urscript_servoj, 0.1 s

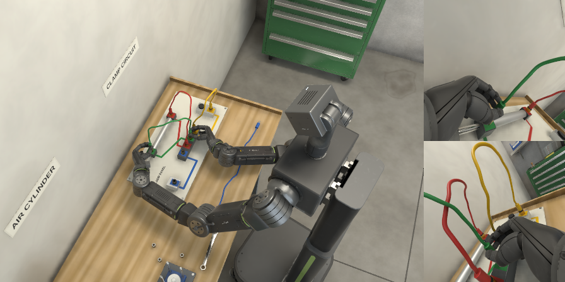R joints 12 -1 -43 93 -64 -63 153, 565 -10 82, 90 36 -24, 37 -93 -2, 8, tips 12 27 104, 20 48 105, 5 48 105, -9 36 47, -18 35 43. L joints 37 18 -15 52 99 -49 -3, 670 149 81, 6 -96 -28, -100 -6 0, 8, tips 13 -28 104, 20 -49 105, 6 -48 105, -9 -36 47, -18 -35 43. Torso joints 799. Base. Camera -82 721 1600, 31 -42 -85, -81 -58 -1
servoj([0.2017, -0.0242, -0.7421, 1.6149, -1.1094, -1.1071, 2.6718]) # right
rq_move(230) # right
set_thumb([0.012, 0.027, 0.104]) # right
set_index([0.020, 0.048, 0.105]) # right
set_middle([0.005, 0.048, 0.105]) # right
set_ring([-0.009, 0.036, 0.047]) # right
set_little([-0.018, 0.035, 0.043]) # right
servoj([0.6522, 0.3217, -0.2556, 0.9065, 1.7227, -0.8543, -0.0473]) # left
rq_move(231) # left
set_thumb([0.013, -0.028, 0.104]) # left
set_index([0.020, -0.049, 0.105]) # left
set_middle([0.006, -0.048, 0.105]) # left
set_ring([-0.009, -0.036, 0.047]) # left
set_little([-0.018, -0.035, 0.043]) # left
set_torso([0.799])
set_base([0.000, 0.000, 0.0000])

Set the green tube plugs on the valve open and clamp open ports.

servoj([0.2036, -0.0247, -0.7413, 1.6061, -1.1090, -1.1044, 2.6751]) # right
rq_move(255) # right
set_thumb([0.014, 0.044, 0.098]) # right
set_index([0.018, 0.040, 0.102]) # right
set_middle([0.005, 0.039, 0.101]) # right
servoj([0.6552, 0.3181, -0.2553, 0.8958, 1.7233, -0.8556, -0.0538]) # left
rq_move(255) # left
set_thumb([0.014, -0.045, 0.098]) # left
set_index([0.018, -0.040, 0.102]) # left
set_middle([0.005, -0.039, 0.100]) # left
set_ring([-0.009, -0.035, 0.047]) # left
